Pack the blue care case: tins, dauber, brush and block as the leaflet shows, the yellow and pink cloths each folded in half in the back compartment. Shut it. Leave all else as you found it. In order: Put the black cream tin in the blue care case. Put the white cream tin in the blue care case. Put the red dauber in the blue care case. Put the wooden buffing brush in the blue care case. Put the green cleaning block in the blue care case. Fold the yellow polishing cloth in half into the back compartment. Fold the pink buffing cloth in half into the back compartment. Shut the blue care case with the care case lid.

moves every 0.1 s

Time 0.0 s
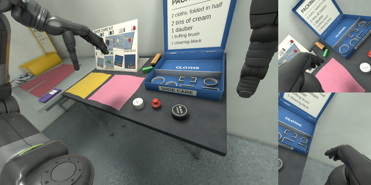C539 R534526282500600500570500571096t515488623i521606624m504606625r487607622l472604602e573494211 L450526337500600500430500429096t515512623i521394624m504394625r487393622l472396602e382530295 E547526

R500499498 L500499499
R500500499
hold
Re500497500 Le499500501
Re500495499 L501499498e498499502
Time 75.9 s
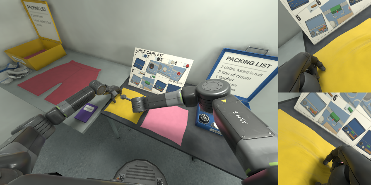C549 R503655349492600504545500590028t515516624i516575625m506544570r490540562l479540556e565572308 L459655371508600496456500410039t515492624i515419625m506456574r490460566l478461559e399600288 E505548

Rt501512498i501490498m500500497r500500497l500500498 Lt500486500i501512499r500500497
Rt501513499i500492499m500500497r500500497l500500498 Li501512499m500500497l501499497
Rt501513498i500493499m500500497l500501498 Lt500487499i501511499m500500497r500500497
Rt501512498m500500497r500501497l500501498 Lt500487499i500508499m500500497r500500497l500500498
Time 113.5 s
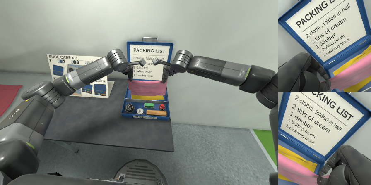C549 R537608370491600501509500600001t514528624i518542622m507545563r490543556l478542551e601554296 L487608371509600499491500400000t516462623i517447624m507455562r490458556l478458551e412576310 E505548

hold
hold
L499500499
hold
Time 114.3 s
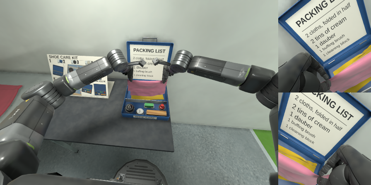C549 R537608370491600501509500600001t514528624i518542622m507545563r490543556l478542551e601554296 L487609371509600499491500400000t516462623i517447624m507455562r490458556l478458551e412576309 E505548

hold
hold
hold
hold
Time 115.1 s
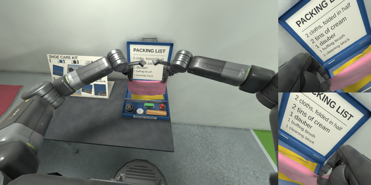C549 R537608370491600501509500600001t514528624i518542622m507545563r490543556l478542551e601554296 L487609371509600499491500400000t516462623i517447624m507455562r490458556l478458551e412576309 E505548

hold
hold
hold
hold
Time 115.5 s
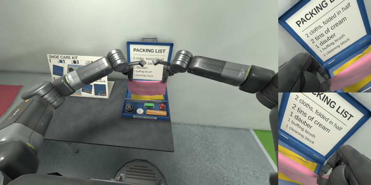C549 R537608370491600501509500600001t514528624i518542622m507545563r490543556l478542551e601554296 L487609371509600499491500400000t516462623i517447624m507455562r490458556l478458551e412576309 E505548

hold
hold
hold
hold
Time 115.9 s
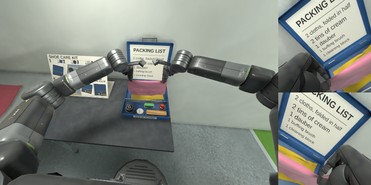C549 R537608370491600501509500600001t514528624i518542622m507545563r490543556l478542551e601554296 L487609371509600499491500400000t516462623i517447624m507455562r490458556l478458551e412576309 E505548

hold
hold
hold
R500508496 L500508495
R499516493 L499517492e496506496
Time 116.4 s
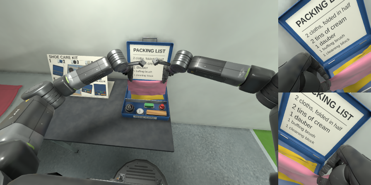C549 R537609370491600501509500600001t514528624i518542622m507545563r490543556l478542551e602554295 L487609371509600500491500400000t516462623i517447624m507455562r490458556l478458551e412577309 E505548

R499523492 L499523492
R499522496 L499522497
R501522502 L500521502
R501520507 L501519507
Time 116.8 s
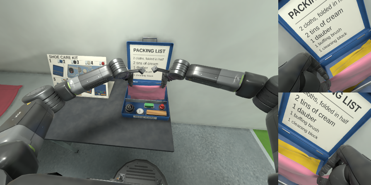C549 R537618369491600501509500600001t514528624i518542622m507545563r490543556l478542551e601559295 L487619370509600499491500400000t516462623i517447624m507455562r490458556l478458551e411580308 E505548

R501519510 L501519510
R500517509 L501518508
R500515502 L500516501
R500513493 L499513494
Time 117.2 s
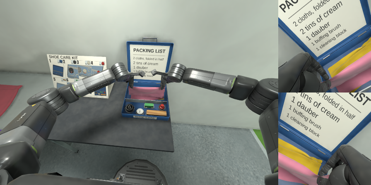C549 R537626372491600501509500600001t514528624i518542622m507545563r490543556l478542551e599562296 L487626373509600499491500400000t516462623i517447624m507455562r490458556l478458551e412583307 E505548

R499511488 L499511488
R499509487 L499508487
R499505491 L499505491
hold
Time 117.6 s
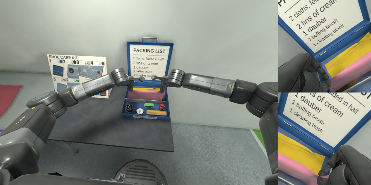C549 R537630368491600501509500600001t514528624i518542622m507545563r490543556l478542551e601564295 L487630369509600500491500400000t516462623i517447624m507455562r490458556l478458551e411586305 E505548

hold
hold
L500499499
hold
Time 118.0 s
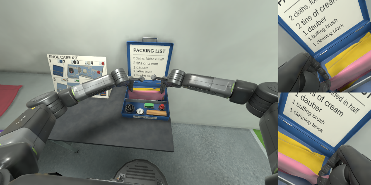C549 R537630368491600501509500600001t514528624i518542622m507545563r490543556l478542551e601564295 L487630369509600499491500400000t516462623i517447624m507455562r490458556l478458551e411586305 E505548

hold
R500499499
hold
hold
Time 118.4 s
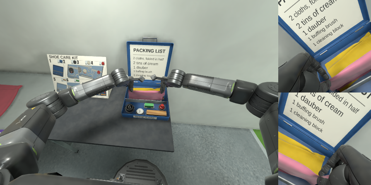C549 R537630368491600501509500600001t514528624i518542622m507545563r490543556l478542551e601564295 L487630369509600499491500400000t516462623i517447624m507455562r490458556l478458551e411586305 E505548

hold
R501507508502500500500 L501507508502500500500
R502516517503500499500 L502516517504500500500
R502523524505500499500 L502524525505500500500e512507502
R502525527506500499500 L502525527506500499500
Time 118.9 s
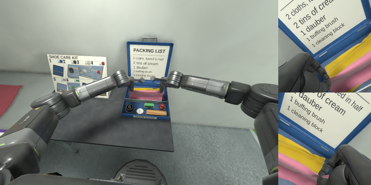C549 R537635374492600504509496600001t514528624i518542622m507545563r490543556l478542551e597568297 L487635375509600503491504400000t516462623i517447624m507455562r490458556l478458551e414588306 E505548

R502524526507500500500 L502525527507500499500
R502523524508500500500 L503523524508500499500
R503521522509500499500 L502521522509500499500
R502519521509500499500 L502519520509500499500
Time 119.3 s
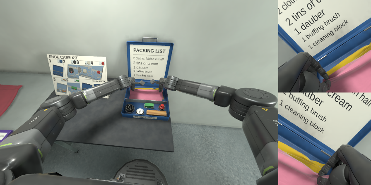C549 R538644384492599514509487599001t514528624i518542622m507545563r490543556l478542551e591574298 L488645385510599512491513401000t516462623i517447624m507455562r490458556l478458551e419592305 E505548

R502516519508500499500 L502516519508500499500
R501513516507500500500 L501513516507500499500
R501508509505500500500 L501507510
hold
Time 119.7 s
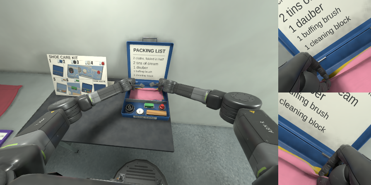C549 R539650391493597522509478597001t514528624i518542622m507545563r490543556l478542551e587580298 L489651392511597521491522403000t516462623i517447624m507455562r490458556l478458551e423595305 E505548

L500498500501500500500
hold
hold
Rt502514497i501496498m500500501r500500501 Lt500495498i501505498m500500501
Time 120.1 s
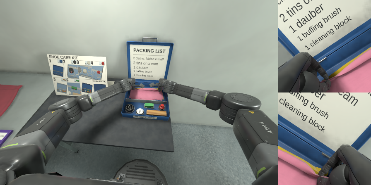C549 R539650391493597523509478597001t514528624i518542622m507545563r490543556l478542551e587580298 L489651392511597521491522403000t516462623i517447624m507455562r490458556l478458551e423595305 E505548

Rt501508499i499507502m500499505r500499502l501499503 Lt500501500i500498500m500502503r500501502l500501501
Rt501502500i497519504m500501507r500499505l501498507 Lt500507501i499490501m500501507r500502507l501501504
Rt501498500i496523503m500499509r500498505l500499505 Lt499510502i498487502m500501510r500502509l501502505
Ri497518500m500499507l500499503
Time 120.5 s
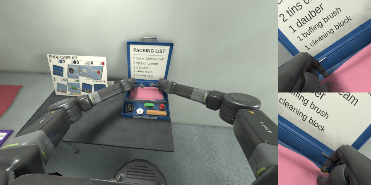C549 R539650391493597523509478597008t515530624i515562626m507544571r490541561l478540557e587580298 L489651392511597521491522403007t515469624i516437625m507457571r490460564l479460555e423595305 E505548

Ri499508499m500500502r500500502l500500502 Lr500500504
Rm500500502r500500502 Lm499499502l500500502
Rr500500502l500500502
Rr500500502 Lm500500501l500500502
Rr500500502
R500495499 L500495499l500500501
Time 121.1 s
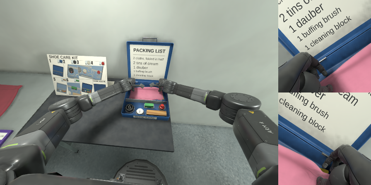C549 R539650391493597523509478597012t515528624i515566625m507544574r490541564l478540559e587580298 L489651392511597521491522403012t515473625i515434626m506457574r490460566l478460558e423595305 E505548

R500488499r500499501 L500489499
R500481496r500499501 L500482498l501500501
R499476491499500500500 L500477495499500500500e493489504
R499472485498500500500 L499472490498499500500e489486505
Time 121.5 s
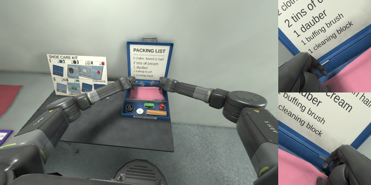C549 R539645390493597523509478597012t515528624i515566625m507544574r490540566l478540559e590577298 L489645392511597521491522403012t515473625i515434626m507457574r490460566l479460559e422593305 E505548

R498467481497500500500 L498466486497499501500l500501501
R499467480497500500500 L498466485497500501500
R498471482497500500500 L499471488497501500500
R499481488 L499482492
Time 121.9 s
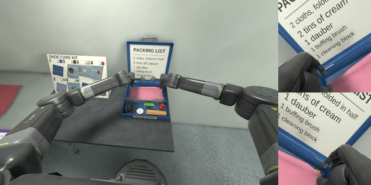C549 R538633383493598520509481598012t515528624i515566625m507544574r490540566l478540559e596570297 L488633387510598518491519402012t515473625i515434626m507457574r490460566l479461560e417588307 E505548

R499491494 L500491496499500500500
L500497498
hold
hold
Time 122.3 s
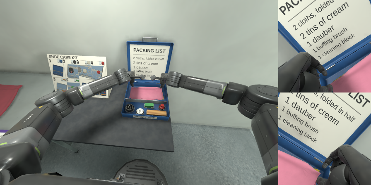C549 R538631381493598518509482598012t515528624i515566625m507544574r490540566l478540559e597569297 L488631386510598517491518402012t515473625i515434626m507457574r490460566l479461560e416587307 E505548

hold
Lt500504501i500494501m499500504
Lt500516502i500481502m499495522
Lt500529501i505470501m498472544
Lt501531498i505470498m497449545
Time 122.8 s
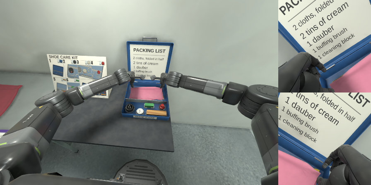C549 R538631381493598518509482598012t515528624i515566625m507544574r490540566l478540559e597569297 L488631386510598517491518402038t515487627i516416628m505452598r490460566l479461560e416587307 E505548

Lt501525496i507478496m500444528
Li505489497m503466508
Lm503482499
hold
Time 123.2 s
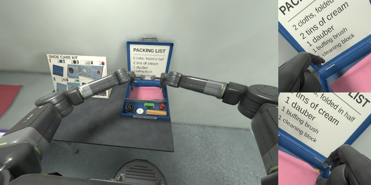C549 R538631381493598518509482598012t515528624i515566625m507544574r490540566l478540559e597569297 L488631386510598517491518402096t516512623i523395625m506398626r490460566l479461560e416587307 E505548

hold
hold
hold
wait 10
R509497491 L502490501504500500500t500491501i500505500m500505500
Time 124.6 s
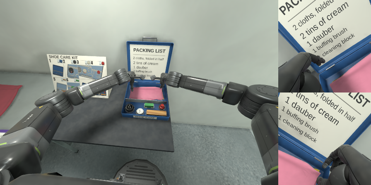C549 R538631381493598518509482598012t515528624i515566625m507544574r490540566l478540559e597569297 L488631386510598517491518402096t515512623i523396625m506394625r490460566l479461560e416587307 E505548

R519495483 L505480504508499500500t500486501i500510500m500511500
R533492474 L509467506514499500500t499485501i500511500m500513500
R540490471 L514460506517499500500t499487500m500513500
R548487474 L516454507519499499500t500487500i501508499m500513500e506494505
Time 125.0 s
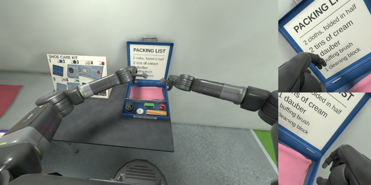C549 R551628372493598519509482598012t515528624i515566625m507544574r490540566l478540559e608567289 L492619389510593535492536407070t515494624i523408625m506409625r490460566l479461560e417586307 E505548

R550485483 L518452508520499499500t500486500i501512500m500512500e509493506
R550481494 L518451509520499499500t500487500i500512500m500512500e512493507
R546477502 L519450509520499500500t500489500i500512500m500512500e515495507
R536479503 L519450509520499500500t500491500i500512500m500512500e517494508
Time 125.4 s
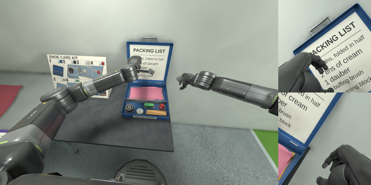C549 R569621370493598519509482598012t515528624i515566625m507544574r490540566l478540559e619561278 L499599394510581558494559419040t515479624i524423625m506425625r490460566l479461560e421584310 E505548

R525483501 L519450509520499499500t500491500i500512500m500511500e518493508
R513490498 L520450511520499499500t500491500i500512500m500511500e521492508
L520451512520499499500t501495499i500503500m500503500r500500499l500500499e523492508
L520454515520499500500t500501500i500501500m500501500r501500500e525492508
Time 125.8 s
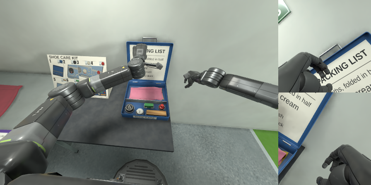C549 R574618370493598518509482598012t515528624i515566625m507544574r490540566l478540559e622558275 L507580400510563577495578437021t515470624i524434625m506435625r490460566l478461560e428581313 E505548

L520456518520499499500t500500499i500501500m500501500e527491508
L519462522519499499500t501490497i499507498m500506498r500500499l501500499e529491507
L516469525518499499500t500499500i500502500m500502500r499500500l501500500e530491505
L511480525515499500500t500497500i500502500m500501500
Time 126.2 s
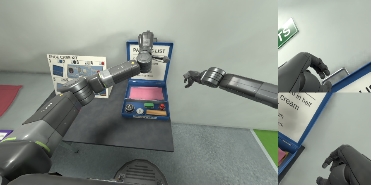C549 R574618370493598518509482598012t515528624i515566625m507544574r490540566l478540559e622558275 L514566409509542590497591458014t516467623i523438625m506438624r490460566l479461559e439577316 E505548

L506490521511499500500t501491498i499505499m500504499r500500498l500499499
R499499499 L501497512506500500500t500502500i500499500m500500501r500500501l500500501
L499498504t500495499i500503499m500503499r500500499l500500499
Lt499507502i501497501m500497501r500500501l500500501
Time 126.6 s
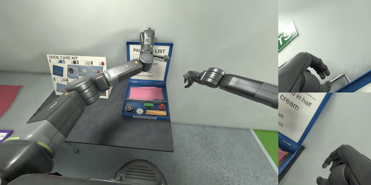C549 R574618370493598518509482598012t515528624i515566625m507544574r490540566l478540559e622558275 L516564414509535593496594465009t516464623i523439624m506440624r490460565l479461559e444576316 E505548

hold
hold
hold
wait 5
R498499499 L497498499
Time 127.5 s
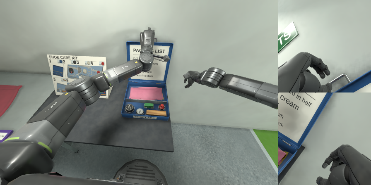C549 R574618370493598518509482598012t515528624i515566625m507544574r490540566l478540559e622558275 L516564414509535593496594465017t515469624i524438625m506437625r490460566l479461559e444576316 E505548

hold
hold
hold
L500501508
